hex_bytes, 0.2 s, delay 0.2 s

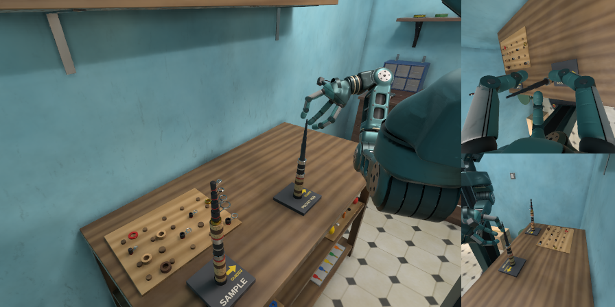R 262 330 802, -67 74 -9, 75 66 -8, 42, tips 0 -29 152, 26 15 152, -25 15 153. Base. Camera 625, -2 49 87, 100 3 0

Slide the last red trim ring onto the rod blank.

80F67C7C17CA95A6F5B65800800800800800800800800800800800800
